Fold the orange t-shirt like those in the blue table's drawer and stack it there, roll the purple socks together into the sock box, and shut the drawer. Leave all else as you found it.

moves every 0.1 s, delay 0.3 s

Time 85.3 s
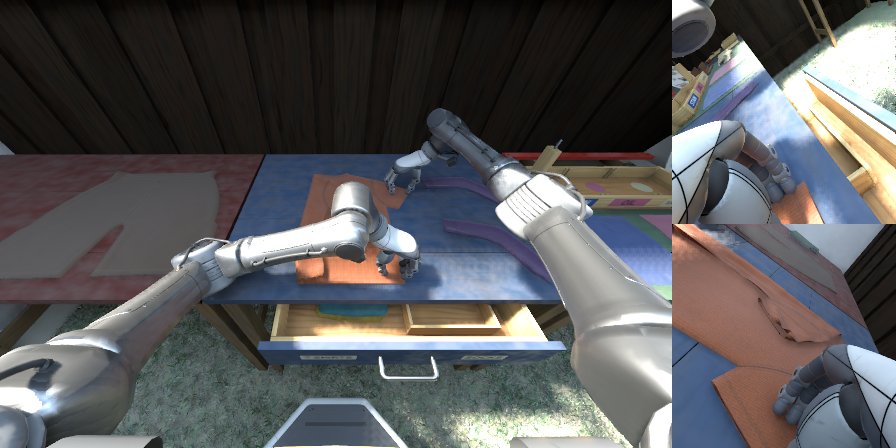C545 R559621413498600500401498511034t514526634i525576635m507576635r489576631e595568327 L538621329504600500400504501030t515473634i525427636m507427636r489425631e431602320 E500545

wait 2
R499501499t500502500i500499500m500498500r500498500 L498503500t500497500i500502500m500502500r500502500
R498501499t501504500i500496500m500496500r500496500 L497503500t501494499i500504499m500502499r500506500
R497501499 L496503499t501483496i499510497m500506498r500508500
R496501498t501505500i500496500m500496500r500496500 L497503499t503473491i498516495m500508497r500507500
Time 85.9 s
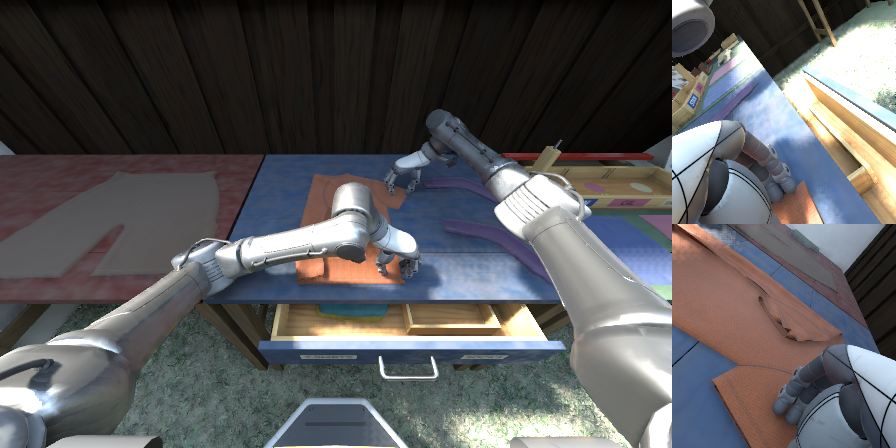C545 R559621413499600500401499511034t514525634i525576635m507575635r489576631e595568327 L538621329503600500400503501030t515473634i525427636m507427636r489425631e431603320 E500545

R496501498t500502500i500499500m499500500r500497500 L497502499t504465485i498520493m500511496
R497501498t501512497i499494499m500497499r500495500 L497500499t503473487i498516494m499509497r500503500
R497501498t503527491i498486496m500493497 L496499499t502478489i498515494m499507498r500503500
R496501498t505539483i498479492m500488495 L496499499t502478489i498516494m500505499r500503500
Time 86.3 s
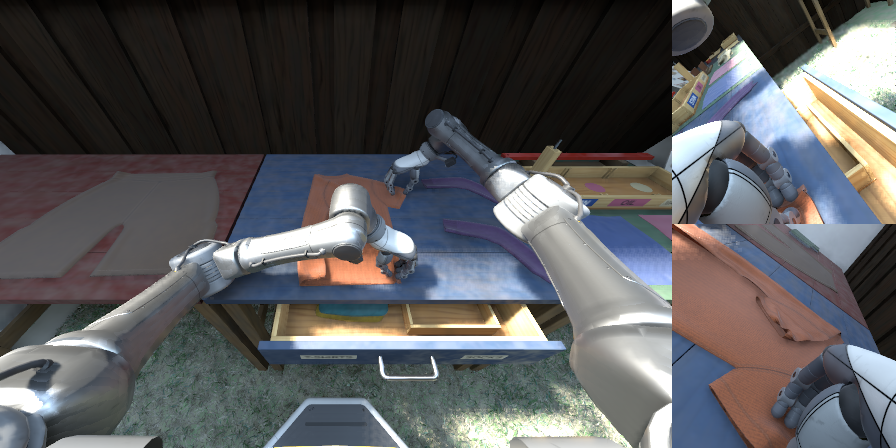C545 R558621413499600500401499511027t515528634i525572635m507571635r489571631e594568327 L537621329504600500400504501001t518454630i524439633m507434633r489434632e430603319 E500545

R496500498t503531485i498482493m499489496r500497500 L496499499t501479489r500504500
R497499498t501522489i498485494m499492498r500497500 L496500499t501480490i498518494m500504500r500504500
R497499498t501521490i498484494r500497500 L496500499t501481491r500504500e498504497
R497499499t502522489i498482493m500493498r500497500 L496500499t502479490i498518493m500505499
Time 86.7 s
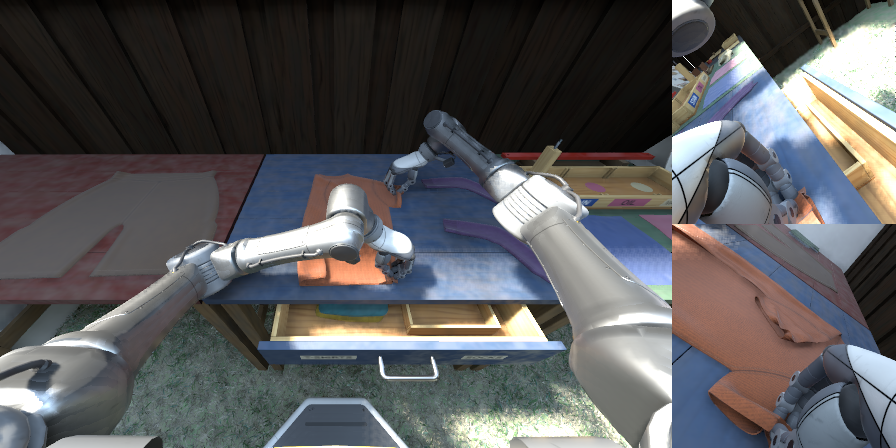C545 R557621413499600500401499511000t519549628i524563633m506563632r489567631e594569327 L536621329504600500400504501000t519451630i524438634m506441632r489437631e429603319 E500545

R497499499t502523488i498480493m500492498r500496500 L496500499t502478490i498518493r500503500
R496499499t502523487i497480492m500491497r500496500 L496501500t502475488i498520492m500506498
Rt502524487i496480492m500491497r500496500 L496501499t503472485i497523490m499507497
R497500498t502525486i495480491m500490496r500497500 L496501499t503471484i497524490m499508497r500502500
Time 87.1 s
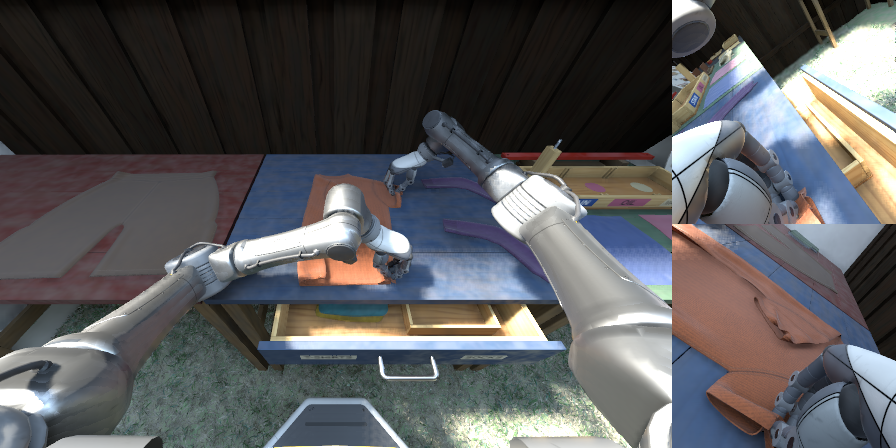C545 R556621413498600500401498511000t519551629i525563634m506561633r489563631e593569328 L535621329504600500400504501000t518452630i524438635m506442633r489441632e428604318 E500545

Rt502525486 Lt503471484i495524489m500508497
Rt503526486m500490496r500498500 L499501499500500500500t503474485r500503500
Rt503526486i493481492m500489496 Lt502476486i494524489m500506498
Rt503526486 Lt502476486m499506497r500502500
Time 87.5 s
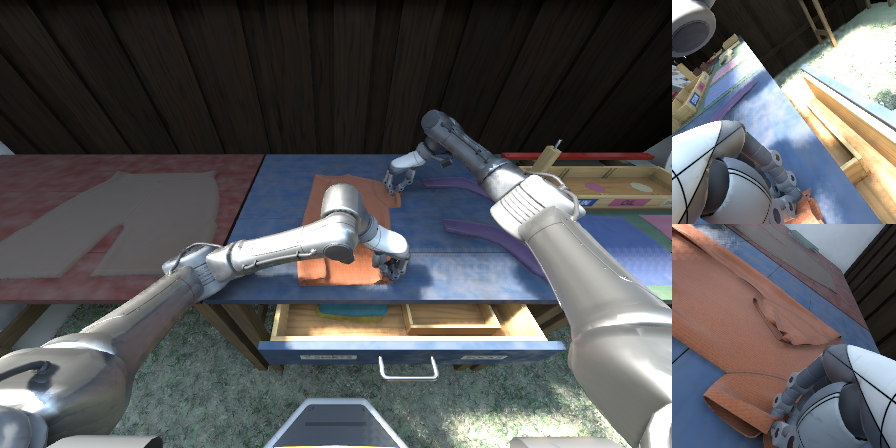C545 R555621413498600500401498511000t519551629i527561634m506560634r489559631e593569328 L533621329504600500400504501000t519447629i527441635m506446632r489444632e427604318 E500545

Rt503526485i492481491m499488495r499498500 Lt502476486m499506497
R499500499t503527484i493479490m499487494 Lt502476486i494526488r500502500
Rt503527484i496477489r500498500 Lt502476485m500504498
Rt503528484 Lt502475485
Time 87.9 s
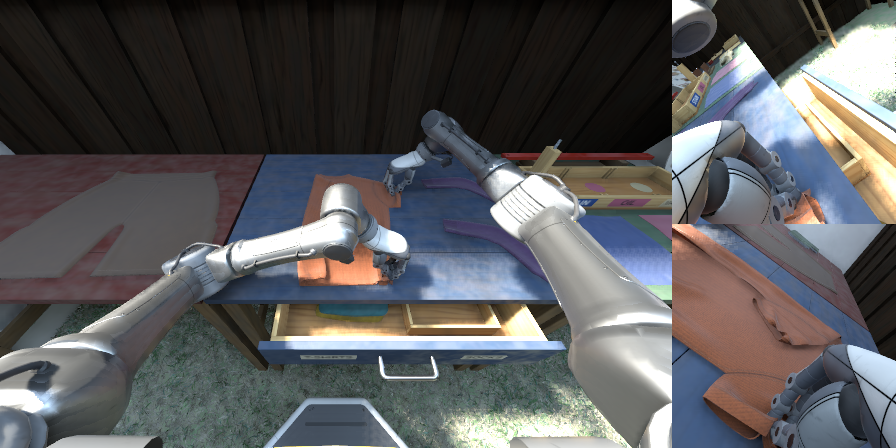C545 R555621413498600500401498511000t519551630i528560635m507560635r489557631e593569328 L534621329505600500400505501000t520445629i526440636m506448632r489446632e426604318 E500545

Rt503527484 Lt502475485
Rt503527484 Lt502475485m500503499
Rt503527484i496476489 Lt502475485
Rt503527484 Lt503475484i493526487m500504498
Rt503527484 Lt503475484m500504498r500501500
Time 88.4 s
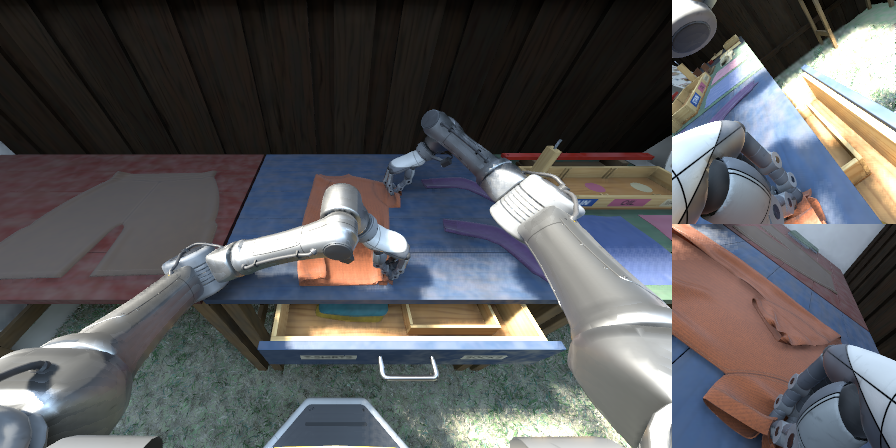C545 R555621414498600500401498511000t519551630i525562635m507560635r489555631e593569328 L534621329505600500400505501000t520444629i527440636m505450631r489448632e426604318 E500545

Rt503527484 Lt503475484
Rt503527484 Lt503475484
R499496498t503527484 L499500499500500499500t503475484
R498491498t503527484 L498497499500500498500t503475484
R496485498t503527484 L497495498501500497500t503475484
R493481498t503528484 L497492498501500496500t503475484
R491479498t503528484 L496491499500500496500t502475484
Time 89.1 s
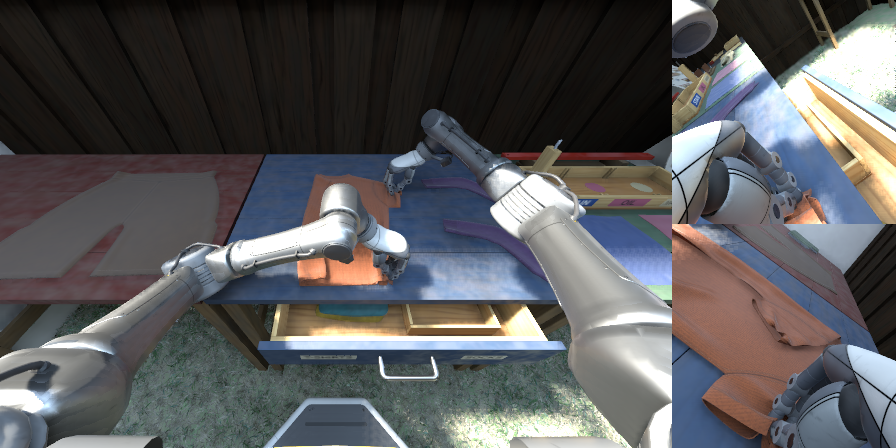C545 R555620413498600500401498511000t519551630i526562635m507560635r489555631e593568328 L533621329506600500400506501000t520444629i527440636m505451631r489449632e426604318 E500545

R490479498t503528484 L495491499500500496500t502475484
R487479498t503528484m499487494r500499500e495487504 L494491499500500495500t502475485
R484479498t503528484 L494491499500500495500t502475485
R481479499t503528484i494476489 L492491499500500495500t502476485
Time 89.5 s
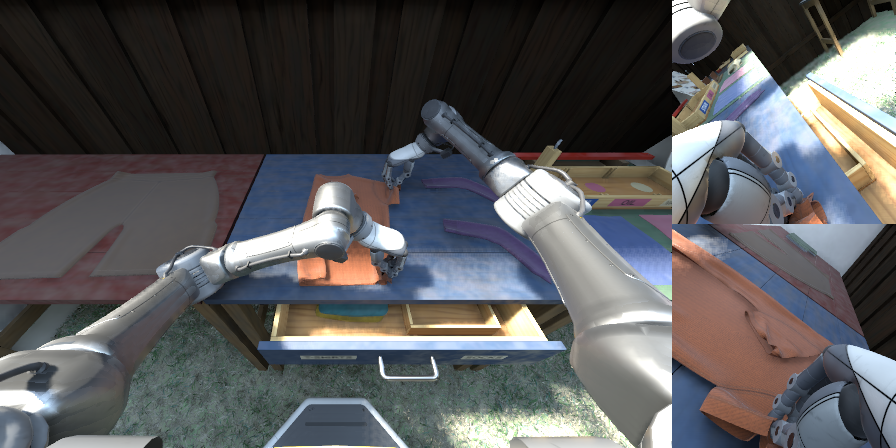C545 R552613413498600500401498511000t519552630i526562636m507560635r489555631e593566328 L532618329511599500401511501000t520443629i527440636m505453630r489449632e424605317 E500545

R479481498t503528484 L492492499500500495500t502475484i493527487
R484486498t503528484i494476489 L494494499500500496500t502475484
R492493498t503528483m499486493r500499500 Lt502475484
R498499498500500501500t503528483i492477489 L499499499t502475485i493528487
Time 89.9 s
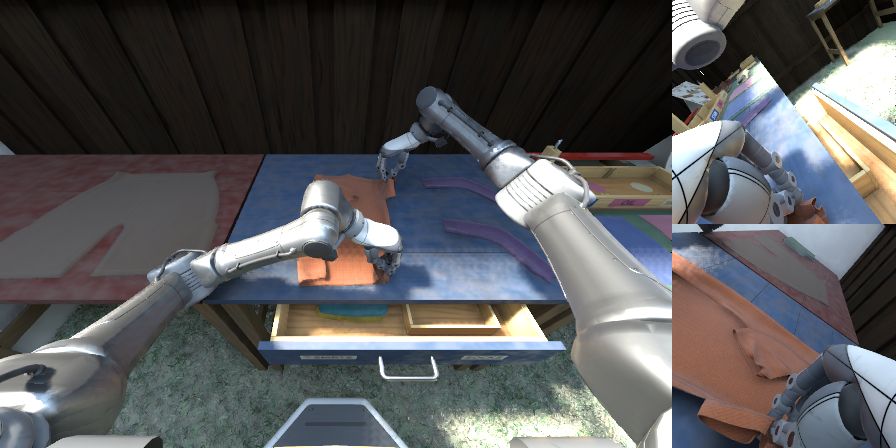C545 R547606413499600500401498511000t519552630i527562636m507560635r489554631e592562329 L531615329517599500401517501000t520443629i527440636m505453630r489449632e420606315 E500545

Rt503528483i494475488 Lt502476485
R500499499t503528483 Lt502476485
Rt503528483 Lt502475484
Rt503528483 Lt502475484r500496500
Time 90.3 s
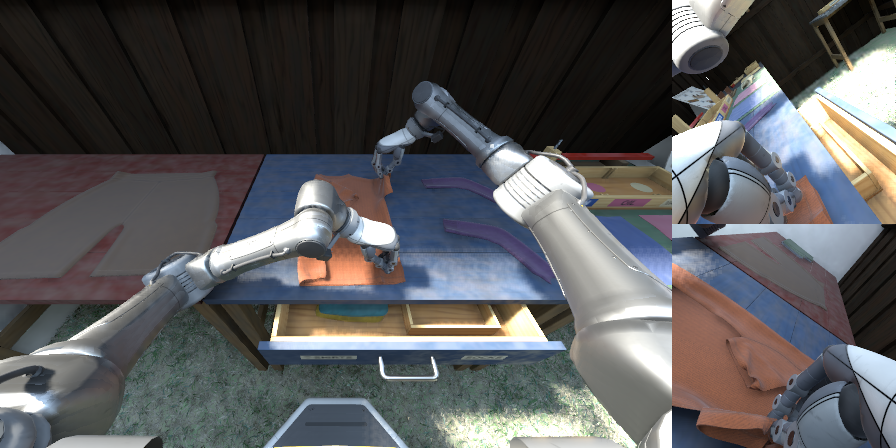C545 R543603413498600500401498511000t519552631i526561636m506560636r489553631e591560330 L529613329520598500402520501000t520443629i526439637m505453630r489449632e418607314 E500545

Rt503528483 Lt502475484
R495497498t503528483 L500499499t505479486i493525488m500500501r500495500
R485492498t503528483 L501498499t501499496i497509496m501489503r499488501
R476487498t503528483 L502497499500500501500t495526503i500489500m501476505r499476501
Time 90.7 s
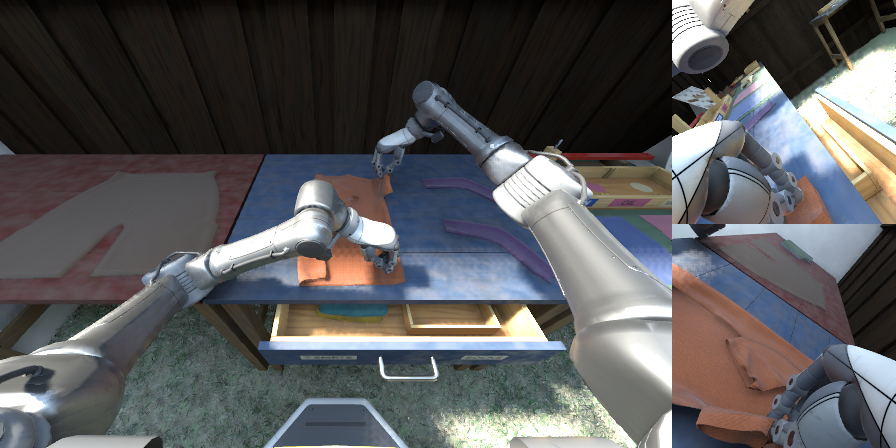C545 R543603413498600500401498511000t519552631i527561636m506560636r489553631e591560330 L529613329520598500402520501000t520443629i527439637m505453630r489447632e418607314 E500545

R470487498t503528483 L503496499t493539504i500478501m501465505r500473500
R469489498t503528483 L503496500500500501500t494537504i501477501r500482499
R468493498t503528483 L503496500500500501500i499484500r500492499
R469496498t503528483 L504495500500500502500t499507500r500498499
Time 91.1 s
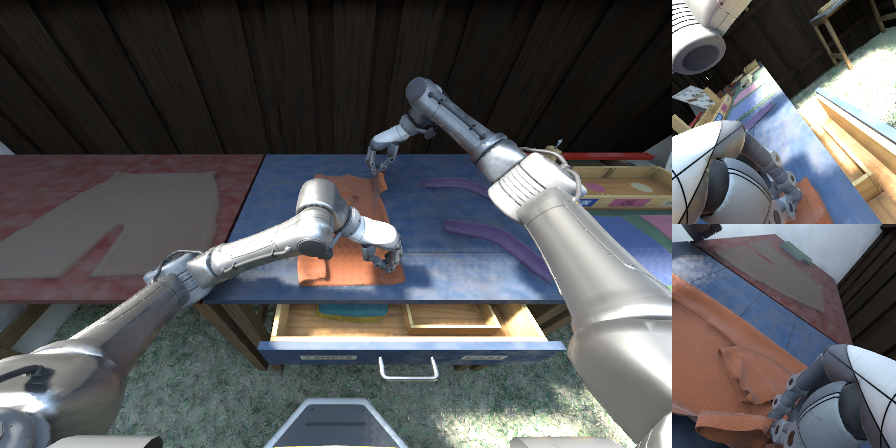C545 R536600413498600500401498511000t519552631i527561636m506560636r489553631e589560331 L530613329519598500402519501000t518454630i527437636m506438634r488429633e419606314 E500545

R469499498t503528483 L505494500500500502500i498498499
R470502498t503528483 L505494501500500502500t500500501
R471505498t503528483 L504495500500500502500m500500499
R473508498t503528483e480500503 L504494500500500502500
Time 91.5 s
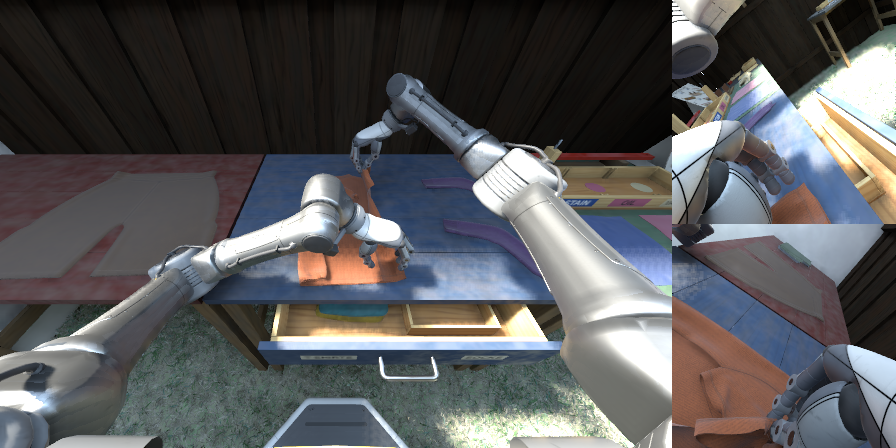C545 R525597413498600500401498511000t519552631i527561636m506560636r489553631e582558333 L531612329518598500402518501051t513483633i526416637m507417636r488416632e421604316 E500545

R475510498t503528483 L505494500500500502500t500499501i500501500
R477512498t503528483 L505494500500500502500i500501499
R480513498t503528483 L505495500501500502500t500499500
R483515498t503528483 L505495500
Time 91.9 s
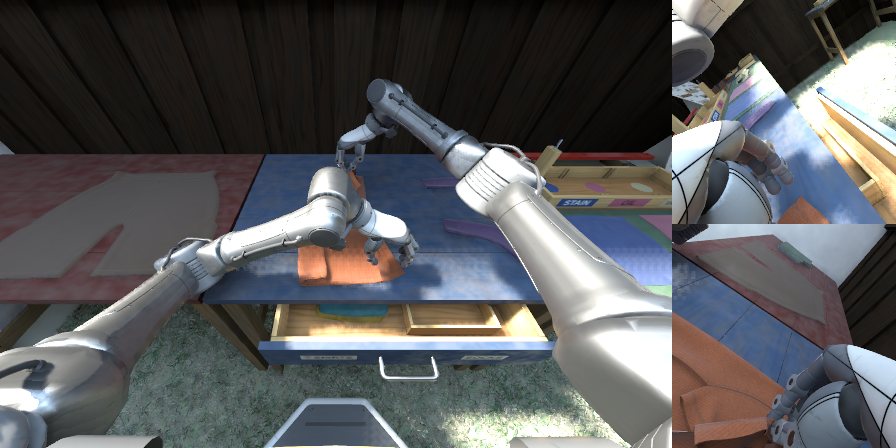C545 R512600413498600500401498511000t519552631i527561636m506560636r489553631e574559334 L534609330514599500401514501051t513483634i525416636m507417635r489416631e424601319 E500545

R487516498t503528483 L505495500500500501500
R489516497t503528483 L504495500500500502500
R492515498t503528483 L504495500
R493515498t503528483 L503496500500500501500
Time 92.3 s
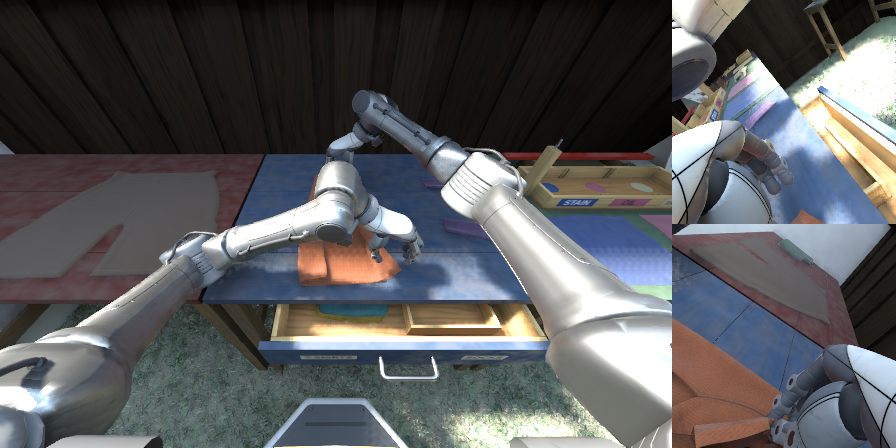C545 R504606413498600500401498511000t519552631i527561636m506560636r489553631e568561335 L536607330512599500401512501049t513482634i525417635m507417635r489416631e427599321 E500545

R495514498t503528483 L503496500500500501500
R497511498t503528483 L502497500
R499506498t503528483
Rt503528483
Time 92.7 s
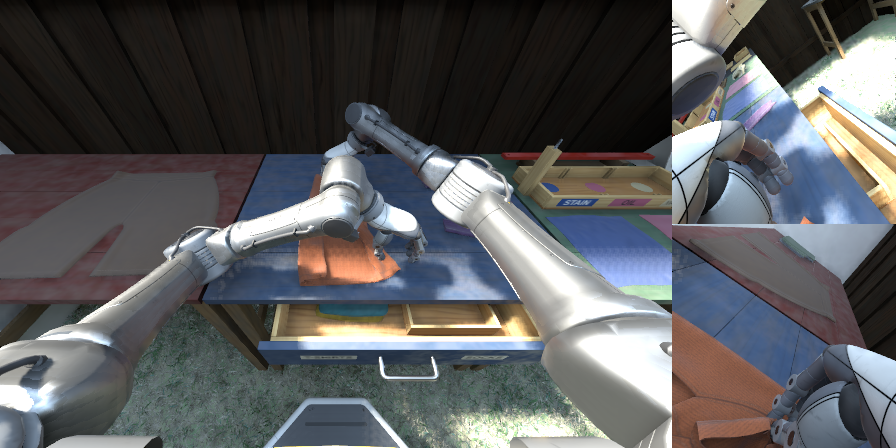C545 R501612413498600500401498511000t519552631i527561636m506560636r489553631e564564334 L537606330510600500400510501049t513482634i525417635m507417635r489416631e429597323 E500545

Rt503528483
Rt503528483
Rt503528483 L500499499
Rt503528483
Rt503528483
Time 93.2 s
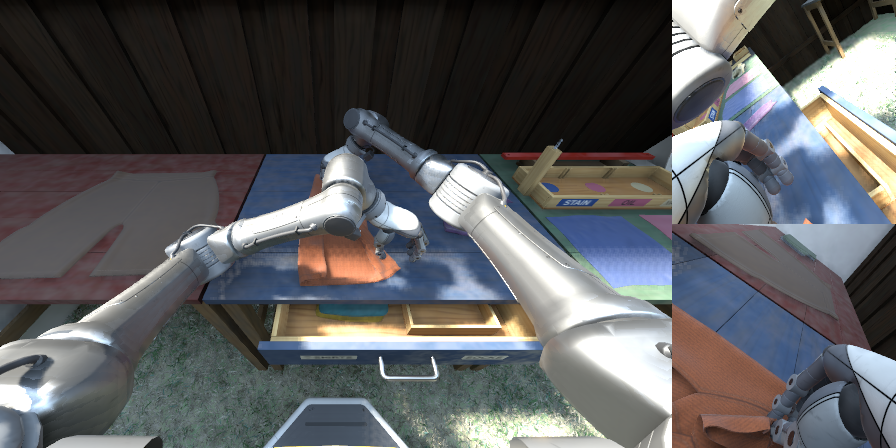C545 R500616413498600500401498511000t519552631i527561636m506560636r489553631e563566334 L537605331509600500400509501049t513482634i525417635m507417635r489416631e430596323 E500545

Rt503528483
Rt503528483
Rt503528483
Rt503528483
R499498498t503525486i494477490m499487494r500501500
R498498498t500511495i496486495m500493497r500504500
R497498498t498493502i497497498m500500499r500509500
R497499499t497485503i498504499m501505499
R497498499t497486504i498500499m500503500r500506500
R498498498t497485503i499504500m500506500r500506500
R498498498t499495501m500503500r500504500
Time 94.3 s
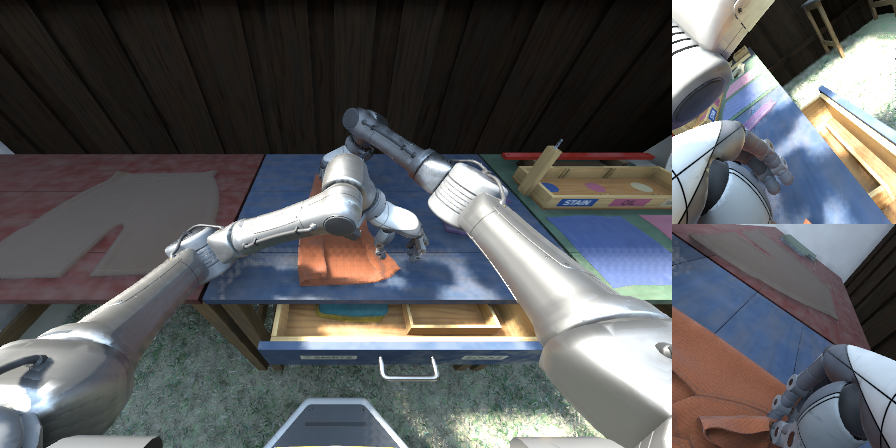C545 R499615413498600500401498511000t519549631i526562636m506560635r489559631e563566334 L537605331509600500400509501049t513482634i525417635m507417635r489416631e430596323 E500545

R498499498t499495500i500506500m500506500r500506500
R497499498t500501499i500502500m500502500r500502500
R497499498t500497499i500504500m500504500r500504500
R497498498t500499500i500502500m500501500r500502500
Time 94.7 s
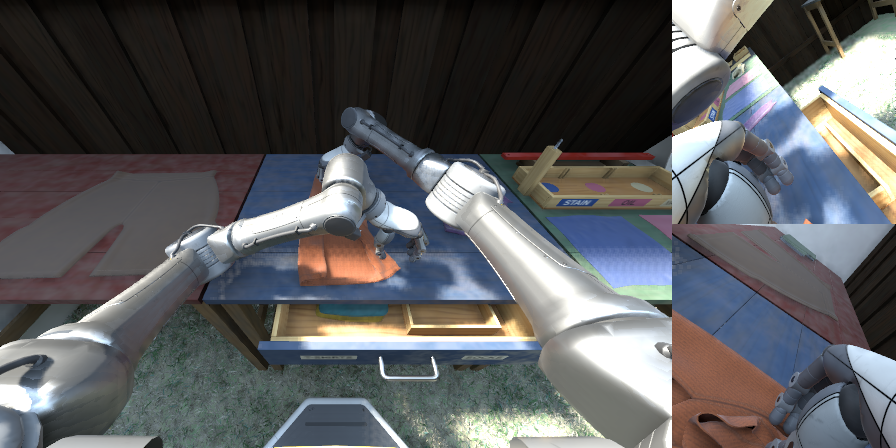C545 R498615413498600500401498511015t516534635i524565635m506565635r489566631e561565334 L537605331509600500400509501049t513482634i525417635m507417635r489416631e430596323 E500545

R497498498t499495500i500505500m500505500r500505500
R501497498500500501500t500497500i500503500m500503500r500503500
R507494497501500504500t499495500i500505500m500506500r500505500
R512492496501500506500t499493500i500507500m500507500r500507500
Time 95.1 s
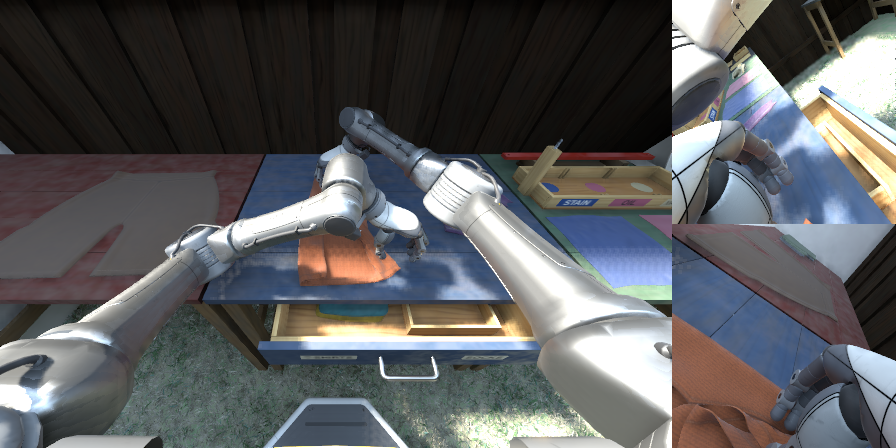C545 R497615413498600500401498511021t516532634i525569635m506569635r489570631e560565334 L537605331509600500400509501049t513482634i525417635m507417635r489416631e430596323 E500545

R515491495501500507500t498490500i500510500m500510500r500510500 L501499499500500501500
R514491495501500508500t499491500i500509500m500509500r500509500
R514491496501500508500t499494500r500506500
R511496496500500506500
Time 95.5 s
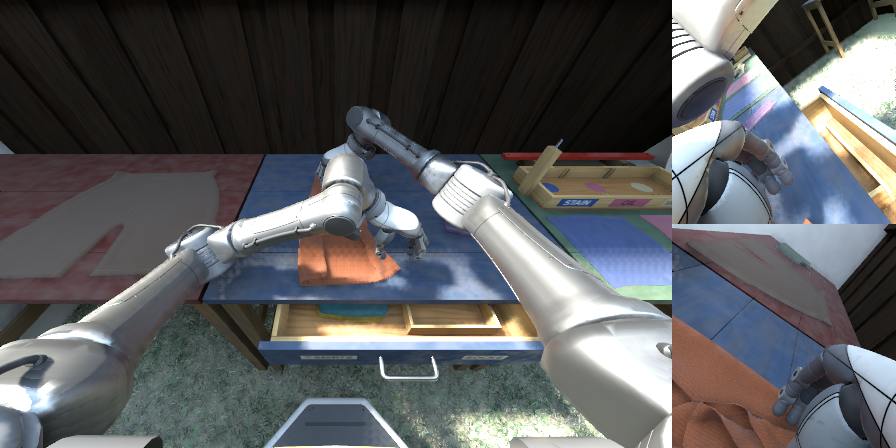C545 R499613413493600501401493511031t515527634i525574635m506575635r489575631e565567334 L537605331509600500400509501049t513482634i525417635m507417635r489416631e430596323 E500545

R505504495
R501511495e500504499
R499513495
R497509496
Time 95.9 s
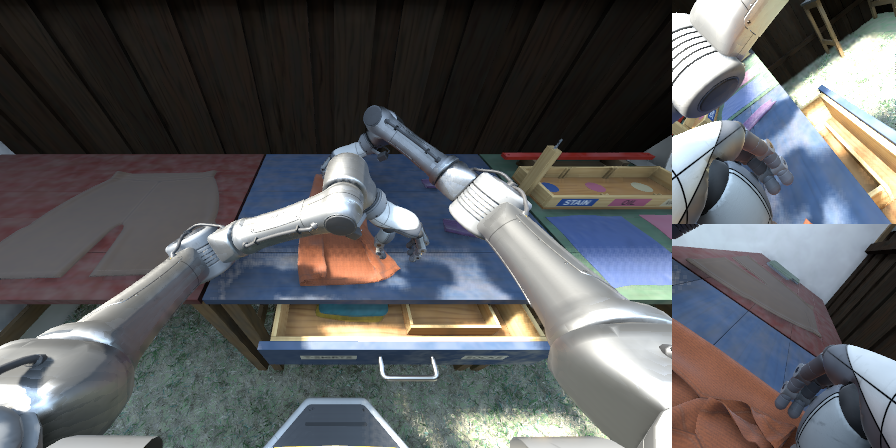C545 R504611411483598502402483511049t513518634i525583635m506584635r489584631e574570332 L537605331508600500400508501049t513482634i525417635m507417635r489416631e430595324 E500545

R492505497500501500500
R487500498500502500500
R485499498500503500500
R486498499
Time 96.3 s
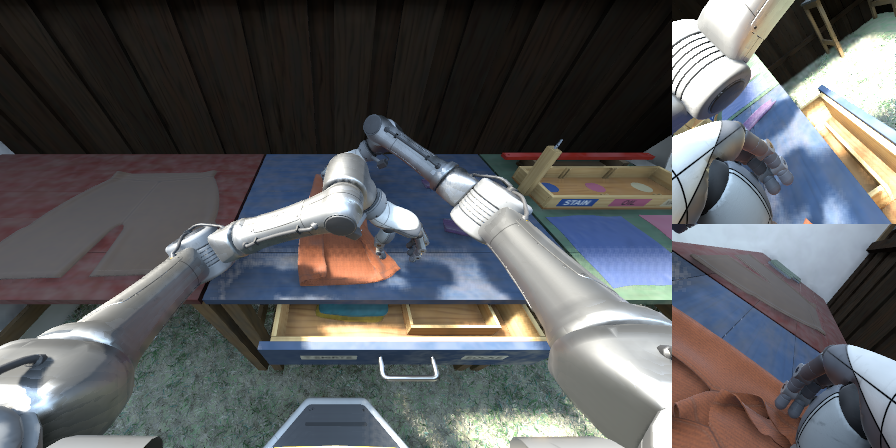C545 R503616410483598502402483511049t513518634i525583635m506584635r489584631e576573331 L537605331508600500400508501049t513482634i525417635m507417635r489416631e430595324 E500545

R487499498500502500500
R486499498501503500500
R486499498501503500500
R486499498500503500500
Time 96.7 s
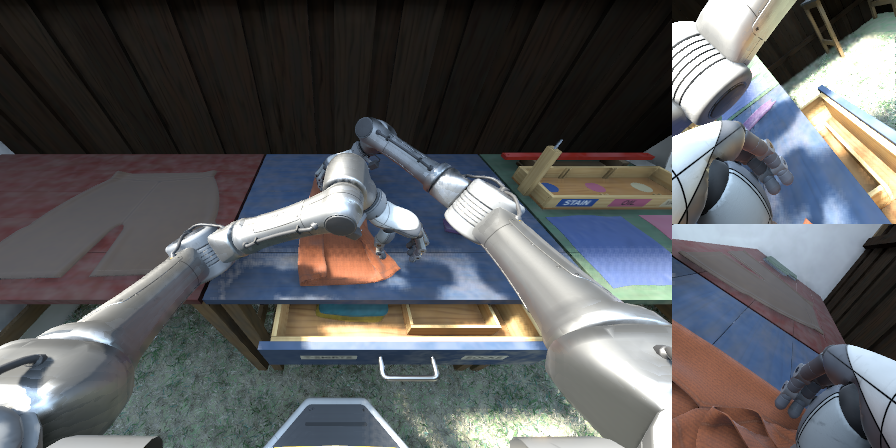C545 R498616410483598502403483514049t513518634i525583635m506584635r489584631e573573332 L537605331508600500400508501049t513482634i525417635m507417635r489416631e430595324 E500545

R486499499500504500500
R486499499500505500500
R486498498501505501500
R486498498501504501500
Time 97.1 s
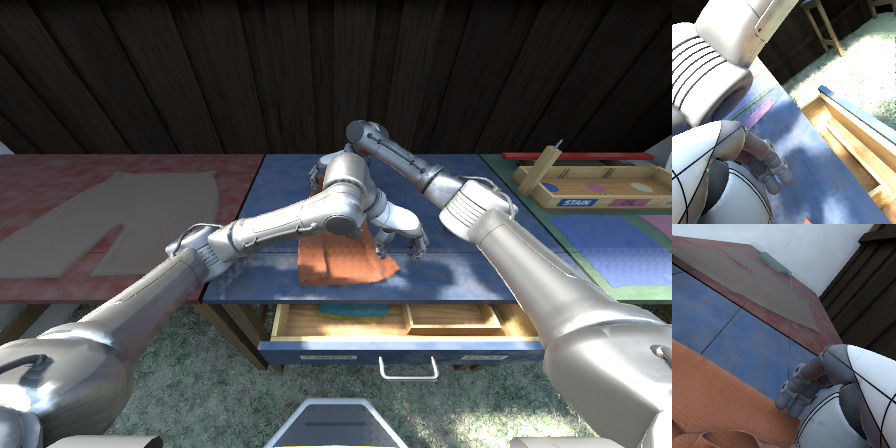C545 R492616410483599503403483519049t513518634i525583635m506584635r489584631e570574332 L537605331508600500400508501049t513482634i525417635m507417635r489416631e431595324 E500545

R486499498500504500500
R485500499500505500500
R486500499500505500500
R489499498501504500500
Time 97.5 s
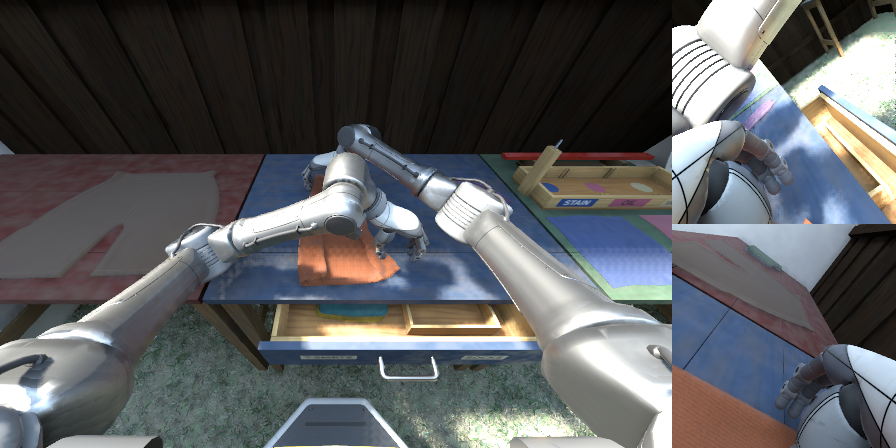C545 R486616410483598504405482525049t513518634i525583635m506584635r489584631e568575332 L537605331508600500400508501049t513482634i525417635m507417635r489416631e430595324 E500545

R494498498
hold
hold
hold
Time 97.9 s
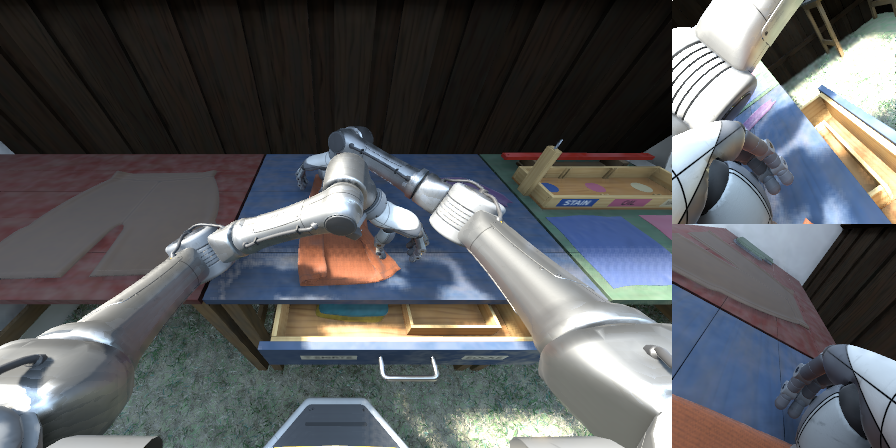C545 R481616410483598505406483531049t513518634i525583635m506584635r489584631e566575332 L537605331508600500400508501049t513482634i525417635m507417635r489416631e431595324 E500545

hold
hold
R501499499
hold
R501499499
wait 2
R504488500499501499500e499489503
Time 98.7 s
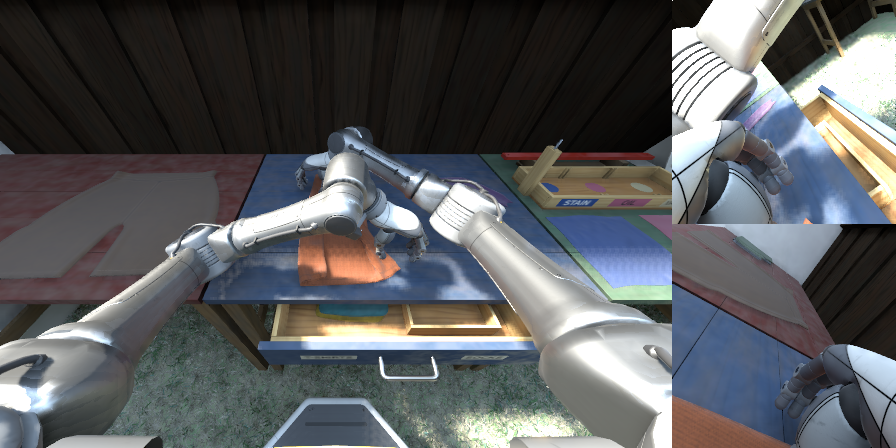C545 R481616410483598506406482531049t513518634i525583635m506584635r489584631e566575332 L537605331508600500400508501049t513482634i525417635m507417635r489416631e431595324 E500545

R508476502499502498500
R510468503499503498500
R512471503499503498500
R521480503499505498500
R530490502499507498500
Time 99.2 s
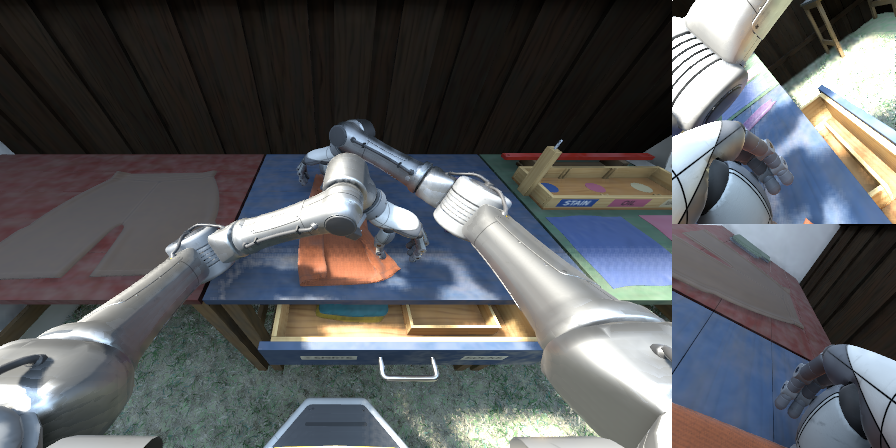C545 R483610411485599505407484533049t513518634i525583635m506584635r489584631e567572333 L537605331509600500400509501049t513482634i525417635m507417635r489416631e431595324 E500545

R537495502500508499500
R537496501500508499500
R537496501499508499500
R536496501499508499500e524498495
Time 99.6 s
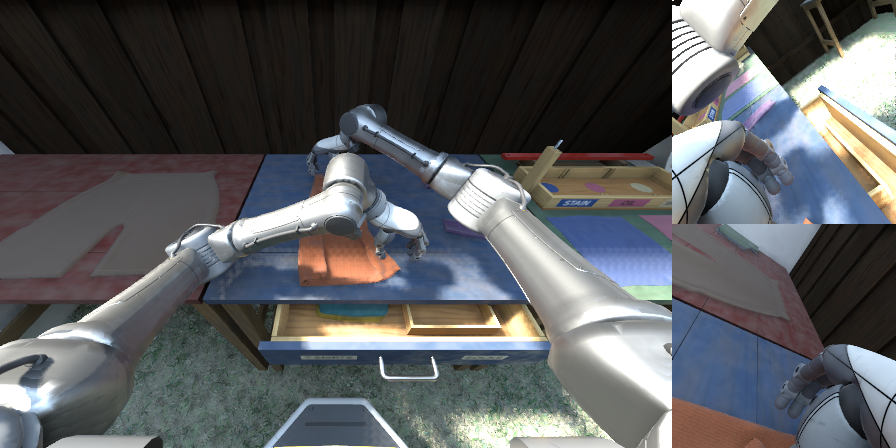C545 R493603413488599505409487540049t513518634i525583635m506584635r489584631e573568333 L537605331509600500400509501049t513482634i525417635m507417635r489416631e431595324 E500545

R536495502499508499500e524496494
R536495502499508499500e522496494 Lt500499500i500501500m500501500r500502500
R536496502499509499500 L500500502499497503500t501495500i500504500m500504500r500505500
R536496502499509499500 L501501505499493507500
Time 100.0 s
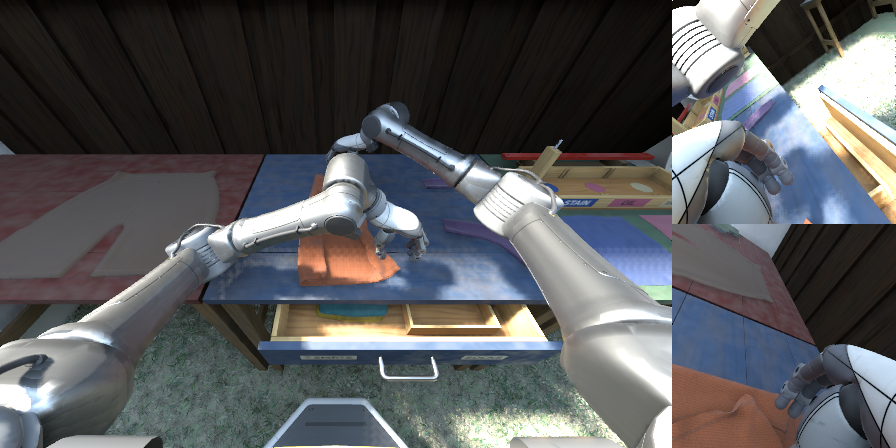C545 R509602414490599506415488551049t513518634i525583635m506584635r489584631e585568330 L537605331509600500400509501049t513482634i525417635m507417635r489416631e430595324 E500545

R536496502499508499500 L502501507498492509500i500504500m500504500r500505500
R536495502499508499500 L503501508498492510500t501497500i500504500m500504500r500504500
R536495502499508499500 L502501508498492510500t500497500i500504500
R535495502499508498500 L502501507498491509500t500496500i500501500m500501500
